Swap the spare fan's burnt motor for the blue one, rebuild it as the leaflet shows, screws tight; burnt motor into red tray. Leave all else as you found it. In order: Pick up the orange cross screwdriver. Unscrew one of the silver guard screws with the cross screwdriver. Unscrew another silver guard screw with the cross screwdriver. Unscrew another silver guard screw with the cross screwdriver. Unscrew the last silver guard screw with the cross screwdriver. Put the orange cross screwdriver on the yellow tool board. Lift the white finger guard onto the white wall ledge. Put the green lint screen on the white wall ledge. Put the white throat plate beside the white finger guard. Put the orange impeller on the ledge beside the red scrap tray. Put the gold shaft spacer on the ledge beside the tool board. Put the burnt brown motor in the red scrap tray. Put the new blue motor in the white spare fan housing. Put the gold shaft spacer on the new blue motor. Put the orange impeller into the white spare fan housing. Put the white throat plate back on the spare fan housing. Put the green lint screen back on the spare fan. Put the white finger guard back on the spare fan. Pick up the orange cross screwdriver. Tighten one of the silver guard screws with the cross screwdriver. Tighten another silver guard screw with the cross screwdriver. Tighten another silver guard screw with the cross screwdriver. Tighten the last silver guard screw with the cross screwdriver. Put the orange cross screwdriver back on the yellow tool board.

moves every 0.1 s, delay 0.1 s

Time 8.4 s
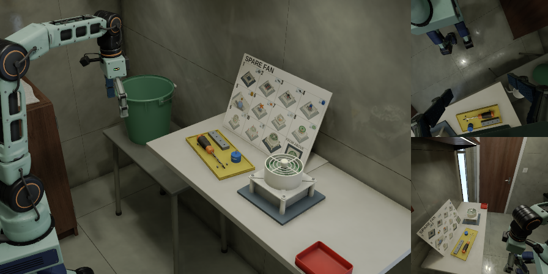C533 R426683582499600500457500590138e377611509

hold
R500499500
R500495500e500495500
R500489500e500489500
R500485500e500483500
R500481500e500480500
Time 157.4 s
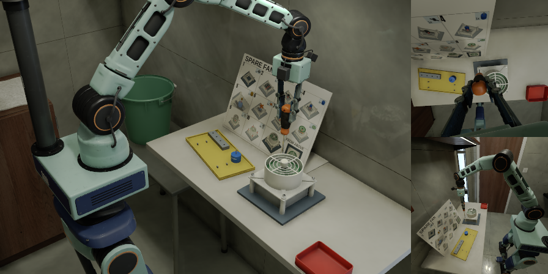C533 R560678562499600500582501443031e481577540

R501502500500442500500
R501502500501441500500
R501502500501440500500
R500502500500441500500
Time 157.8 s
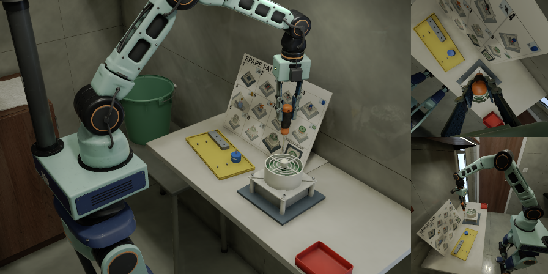C533 R560678562500600500596500529031e483577535

R500502501500442500500
R501502500501442500500
R501502500501441500500
R500502500501441500500e507501483
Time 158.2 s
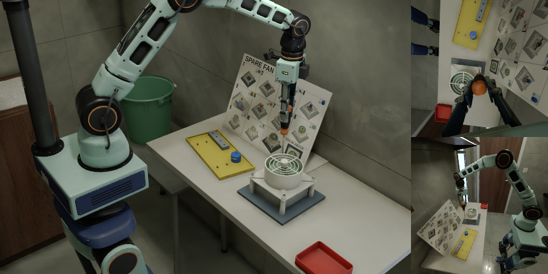C533 R560678562500600500538500593031e484576530

R500501501500445500500
R501498500501469500500
R501494500501498500500
R500494501500527500500
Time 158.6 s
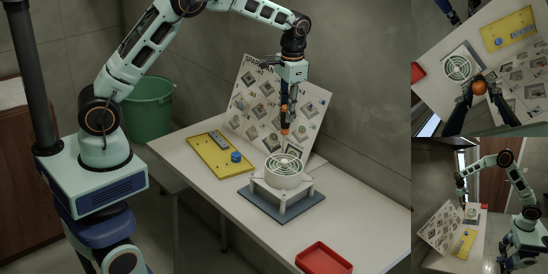C533 R560678562500600501468499595031e486576525

R500497500500548500500
R500499500500556500500
R500500499500557500500
R500500499500557500500
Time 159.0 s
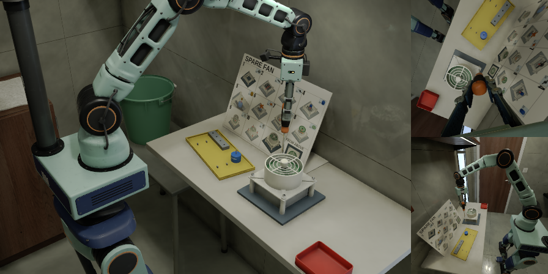C533 R560676562500600501528499596031e484576529

R500500500500557500500
R500500500500557500500
R500500500500558500500
R500499500500558500500
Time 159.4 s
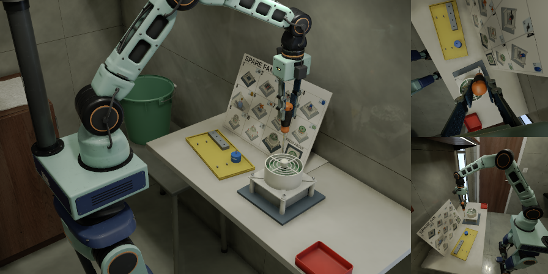C533 R561676562500600501591500541031e482576534

R500499499500557500500e498502509
R499500499500558500500
R499500500500557500500
R499500501500558501500
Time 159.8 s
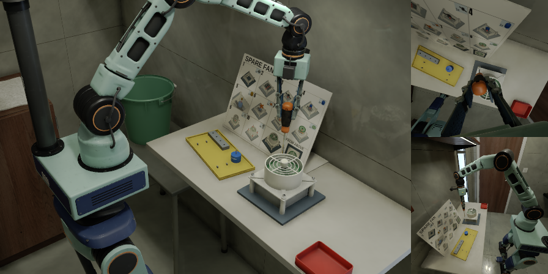C533 R561676562500600500590500455031e481577539

R500500500500553501500
R500500500499533500500
R500500500
hold
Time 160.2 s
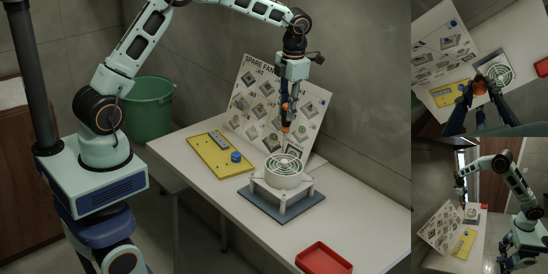C533 R560676562499600500537501407031e479578544

R500500500501500500500
hold
hold
R500504500
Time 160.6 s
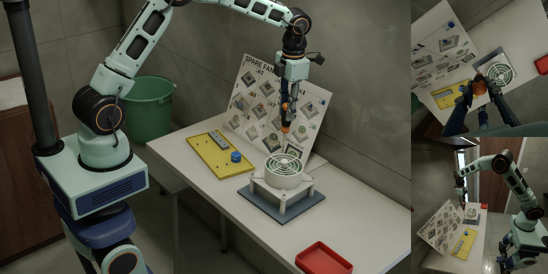C533 R560676562499600501536501407031e479578544

R500507499499496500500
R500505499499475500500
R500502500500453500500
R501502500500443500500
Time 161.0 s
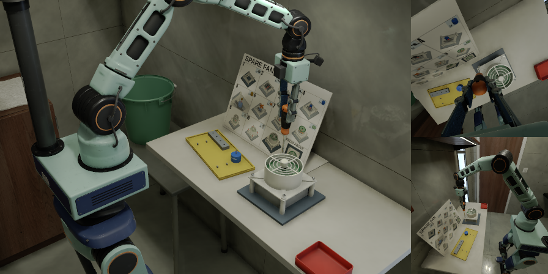C533 R560678562499600500550500414031e480578543

R501502500500441500500
R501502500500441500500
R501502500500441500500
R501502500500441500500
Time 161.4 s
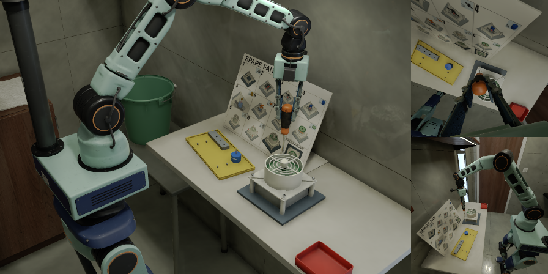C533 R560678562500600500599500484031e482577538

R501502500501441500500e506498483
R500502500501441500500
R500502500501441500500
R500502501500441500500
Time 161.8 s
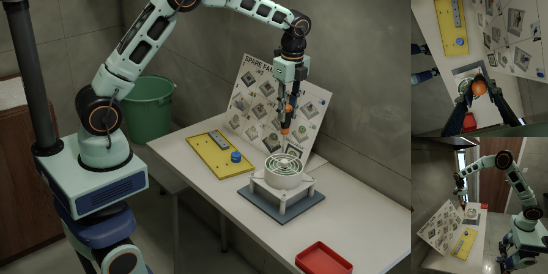C533 R560678562500600500574500567031e484576532

R501502501500441500500
R501502500500440501500
R501502500501441501500
R500502500501442500500
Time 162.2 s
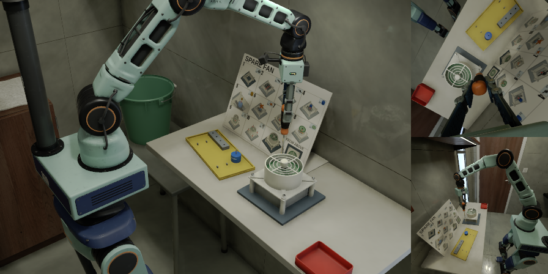C533 R560678562500600500493500600031e486576527

R499502500500441500500e507502484
R500502500500441500500
R500502500501441501500
R500502500501441501500
